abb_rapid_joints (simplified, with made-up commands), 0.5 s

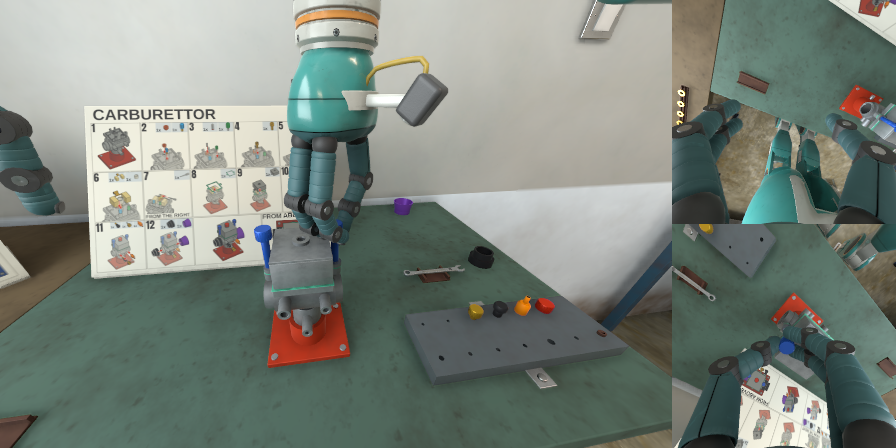R joints 84 39 -65 106 -96 95 130, 404 -47 169, 1 0 -100, -69 73 -1, 3, tips 0 -11 144, 12 7 145, -12 11 146. L joints 85 79 -67 124 -81 87 -5, 369 238 221, 0 -1 -100, 35 -94 1, 95, tips 0 56 146, 12 -55 147, -12 -56 147. Torso joints 482. Base. Head -9 29. Camera 198 -14 284, 87 -13 -48, -15 -99 0
T_ROB_R: MoveAbsJ [84.4,39.4,-65.1,106.3,-95.6,95.4,129.5], v10, fine, tool0;
T_ROB_R: g_MoveTo 2.8;
T_ROB_R: Set_thumb [0.0,-10.7,144.4];
T_ROB_R: Set_index [11.5,7.2,145.3];
T_ROB_R: Set_middle [-11.5,11.0,145.6];
T_ROB_L: MoveAbsJ [84.9,79.0,-66.6,124.5,-81.1,87.3,-4.6], v10, fine, tool0;
T_ROB_L: g_MoveTo 94.6;
T_ROB_L: Set_thumb [0.0,56.3,145.8];
T_ROB_L: Set_index [11.5,-55.3,146.6];
T_ROB_L: Set_middle [-11.5,-55.5,146.7];
Set_torso [481.6];
Set_base [0.0,0.0,0.0];
Set_head [-8.6,28.6];

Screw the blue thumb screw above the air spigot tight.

T_ROB_R: MoveAbsJ [83.8,39.1,-64.3,106.4,-95.9,96.4,156.2], v10, fine, tool0;
T_ROB_R: g_MoveTo 0.0;
T_ROB_R: Set_thumb [0.0,17.6,126.6];
T_ROB_R: Set_index [11.5,-12.7,134.5];
T_ROB_R: Set_middle [-11.5,-11.9,133.7];
T_ROB_L: MoveAbsJ [84.9,79.0,-66.6,124.5,-81.1,87.2,-4.7], v10, fine, tool0;
T_ROB_L: Set_thumb [0.0,56.4,145.8];
T_ROB_L: Set_index [11.5,-55.2,146.8];
T_ROB_L: Set_middle [-11.5,-55.9,146.6];
Set_base [0.1,0.0,0.0];
Set_head [-8.4,28.6];
